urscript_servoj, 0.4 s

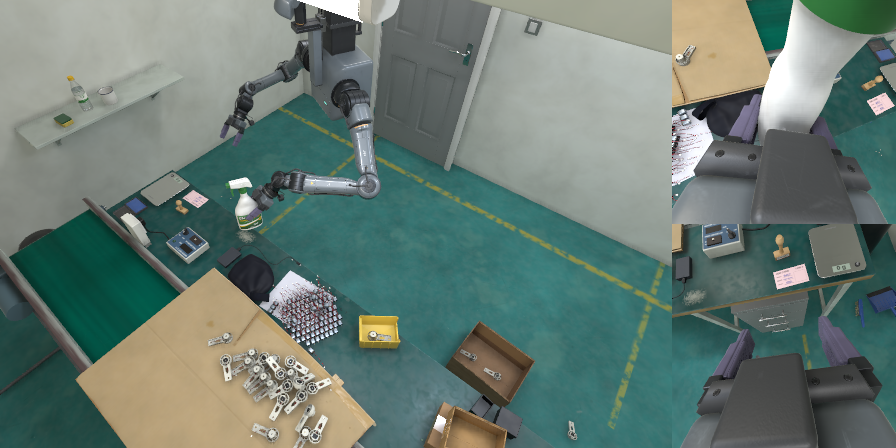R joints 3 50 -16 114 -42 -33 63, 512 -266 257, 64 30 -71, 43 -90 1, 92. L joints 8 53 -24 115 -20 -48 70, 567 310 299, 80 -1 -59, -2 -100 -1, 60. Torso joints 554. Base. Camera 666 1432 1502, -27 -58 -77, -91 41 0
servoj([0.0442, 0.8772, -0.2734, 1.9967, -0.7330, -0.5770, 1.0937]) # right
rq_move(6) # right
servoj([0.1386, 0.9212, -0.4189, 2.0031, -0.3446, -0.8400, 1.2152]) # left
rq_move(93) # left
set_torso([0.554])
set_base([0.000, 0.000, 0.0000])

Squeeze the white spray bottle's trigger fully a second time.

servoj([0.0474, 0.8722, -0.2771, 1.9954, -0.7302, -0.5822, 1.0907]) # right
servoj([0.1354, 0.9275, -0.4137, 2.0071, -0.3437, -0.8354, 1.2173]) # left
rq_move(120) # left
set_base([0.004, -0.075, -0.1431])
